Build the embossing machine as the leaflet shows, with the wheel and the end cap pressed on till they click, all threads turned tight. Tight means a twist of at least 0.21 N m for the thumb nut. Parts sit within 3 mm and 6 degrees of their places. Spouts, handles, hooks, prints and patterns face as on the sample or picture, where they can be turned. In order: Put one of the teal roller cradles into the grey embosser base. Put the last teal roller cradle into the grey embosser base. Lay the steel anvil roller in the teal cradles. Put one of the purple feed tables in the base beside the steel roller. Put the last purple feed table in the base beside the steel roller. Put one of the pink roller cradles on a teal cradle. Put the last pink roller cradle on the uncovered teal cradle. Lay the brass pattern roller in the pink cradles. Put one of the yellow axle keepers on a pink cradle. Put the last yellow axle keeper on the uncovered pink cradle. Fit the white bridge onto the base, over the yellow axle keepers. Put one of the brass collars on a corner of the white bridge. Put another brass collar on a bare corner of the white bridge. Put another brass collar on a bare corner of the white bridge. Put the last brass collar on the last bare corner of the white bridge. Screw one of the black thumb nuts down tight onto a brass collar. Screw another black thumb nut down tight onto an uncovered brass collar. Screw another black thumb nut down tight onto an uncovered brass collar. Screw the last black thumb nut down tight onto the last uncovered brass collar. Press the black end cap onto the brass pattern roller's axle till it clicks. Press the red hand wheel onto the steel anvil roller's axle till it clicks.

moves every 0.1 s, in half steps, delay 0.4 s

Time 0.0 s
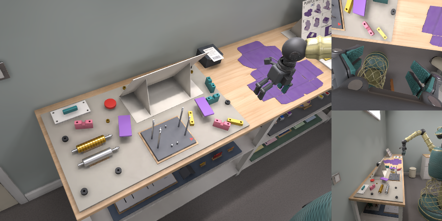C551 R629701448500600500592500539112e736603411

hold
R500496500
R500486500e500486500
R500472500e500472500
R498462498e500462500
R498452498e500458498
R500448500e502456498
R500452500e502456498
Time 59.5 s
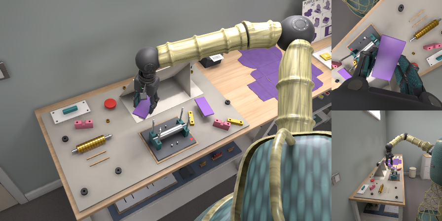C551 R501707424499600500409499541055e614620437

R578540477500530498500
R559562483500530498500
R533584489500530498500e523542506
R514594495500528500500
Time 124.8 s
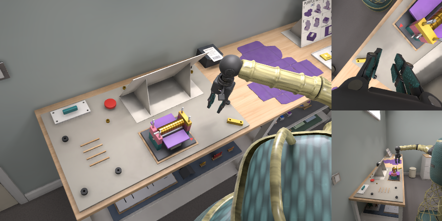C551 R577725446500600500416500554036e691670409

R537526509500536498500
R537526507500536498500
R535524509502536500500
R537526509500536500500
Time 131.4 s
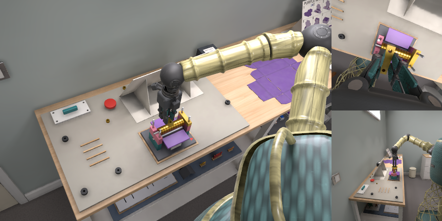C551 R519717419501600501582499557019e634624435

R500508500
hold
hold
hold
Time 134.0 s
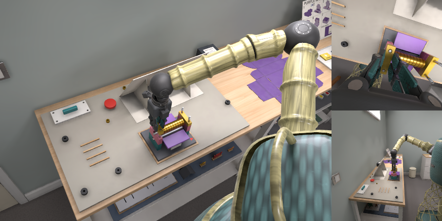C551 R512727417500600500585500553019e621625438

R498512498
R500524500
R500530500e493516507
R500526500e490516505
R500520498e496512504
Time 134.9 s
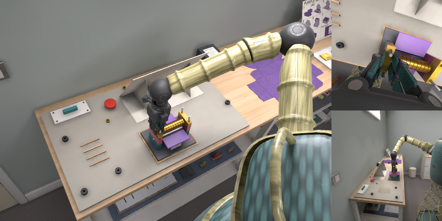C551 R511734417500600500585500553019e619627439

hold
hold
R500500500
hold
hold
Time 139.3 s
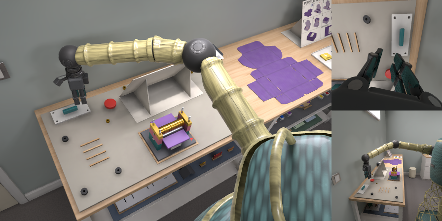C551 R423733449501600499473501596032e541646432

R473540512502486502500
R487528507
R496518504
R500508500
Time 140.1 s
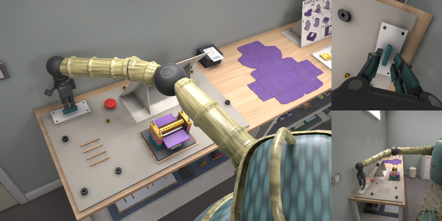C551 R407752455500600500448500585032e519666421

hold
R500500500
R500508500
R500520500
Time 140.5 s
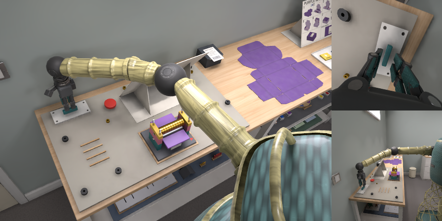C551 R407752455500600500447500585032e519666421

R500532500
R500536500
R500530498e500526498
R502520498
R502510502
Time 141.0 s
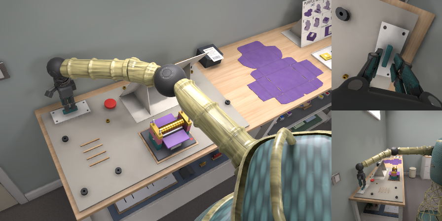C551 R407754455500600500447500585032e519667420

hold
hold
R500500498500500500474
hold
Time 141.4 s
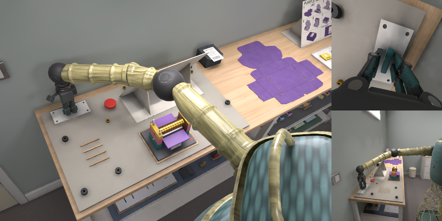C551 R407761455500600500447500585032e518672420

hold
hold
R500498500
R502490498
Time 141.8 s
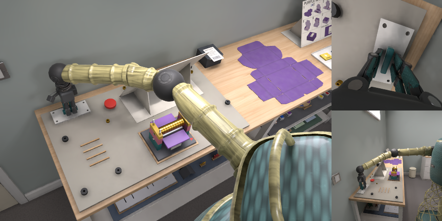C551 R407761455500600500447500585029e518672420

R506478498
R524466494
R545458488
R569452484
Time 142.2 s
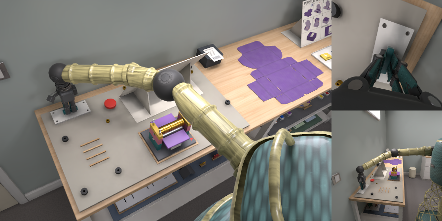C551 R407761455500600500447500585016e518672420

R583448483e591440553
R589444481e600444550
R591442478e598444542
R592444476e593446534
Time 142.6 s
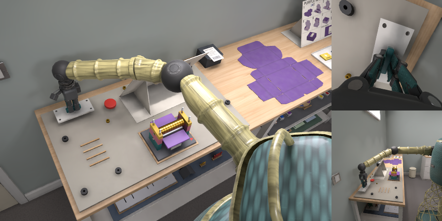C551 R414754453500600500447499585016e525665425

R592444476e593450528
R591444478e594456524
R591442478e592456519
R591444478e593458514
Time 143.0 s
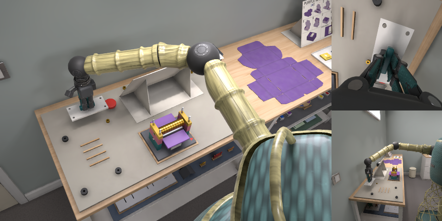C551 R433742448499600501447499585016e546652436

R593444478e593460510
R593444478e593464506
R593442478e595470504
R591444478e594472500
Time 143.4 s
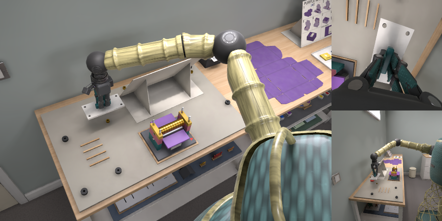C551 R453730444499600500447499585016e567641441

R591444478e594474496
R594450476e596482494
R596456476e598488492
R600472476e604500491
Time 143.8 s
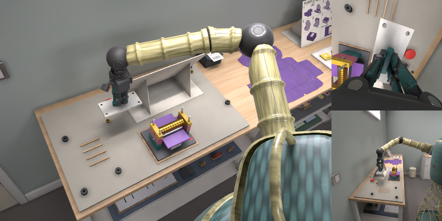C551 R473718439499600500447499585016e588633442

R602488475e603510489
R602506475e601520488
R598520476e597526486
R589526481e585530485
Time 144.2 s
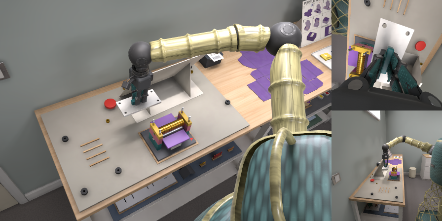C551 R494709434499600501447499585016e609629441

R575528482e573530486
R557526485e557528489
R541524489
R522520494
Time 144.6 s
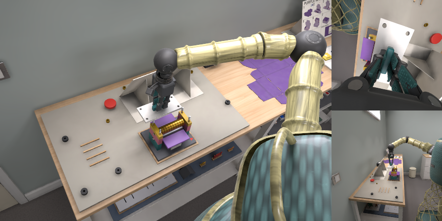C551 R516711429499600500447499585016e632633438

R506514498
R500506498
hold
hold
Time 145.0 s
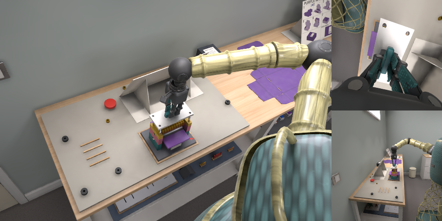C551 R527717426500600500447500585016e645639436

hold
hold
hold
hold
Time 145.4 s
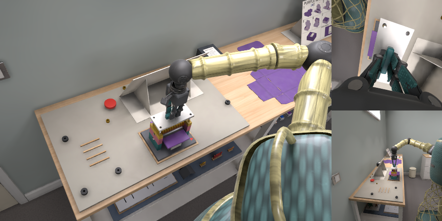C551 R527718426500600500447500585016e646640436

R500500500
R500504500
R500506500500498500500
R500508500
R500508500
R498508498
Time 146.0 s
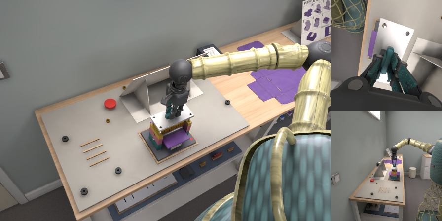C551 R528719426500600500447500585016e646640436

R498508498
R500508498
R500508498
R500508498
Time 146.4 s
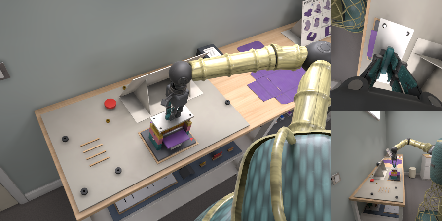C551 R528721427500600500447500584016e645641436

R500508498
R498508500
R498508500
R500506498
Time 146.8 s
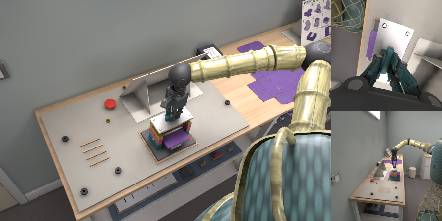C551 R528723426500600500447500585016e645641436

R500504498
hold
hold
hold
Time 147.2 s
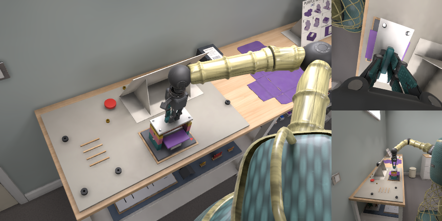C551 R527725427500600500447500585016e644642436

R500506498
R500514498
R500516498
R500512500
R500506498
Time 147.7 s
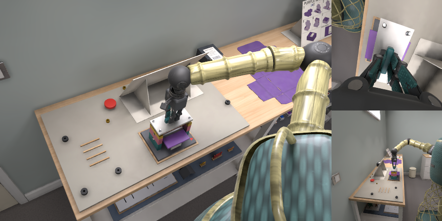C551 R527726427500600500447500585016e644642436

hold
hold
R498500500500500500511
hold
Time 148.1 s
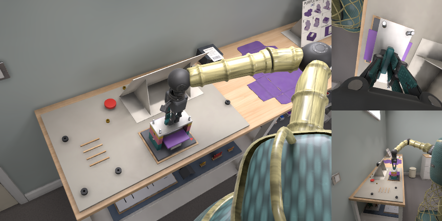C551 R528729427500600500447500585016e644643437

hold
R500500498
R500498498
R500488498e506506500
R498476500502502500503e504498498
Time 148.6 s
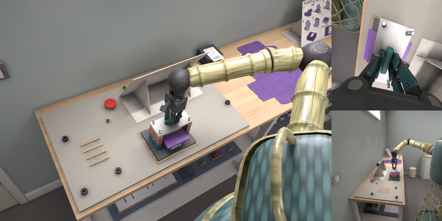C551 R527730427500600500447500585027e644643437

R493456509500506500500e500486496
R483436517500510500500e494476497
R474420528500516500500e486468497
R467410537500520500500e476462498
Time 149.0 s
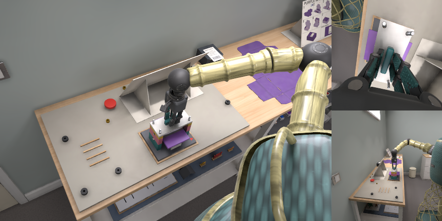C551 R527729426500600500447500585027e644643437

R460408545500524500500e468462501
R456414552500526500500
R449428560500526500500
R441442569502526500500
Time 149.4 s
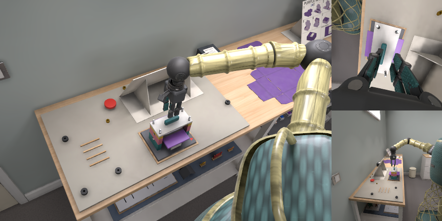C551 R524716430500600500453500588030e643638436

R434462576502526498500e429476510
R431480582500526500500e423486512
R431494586500526500500e421490511
R431498586502526500500e419496511
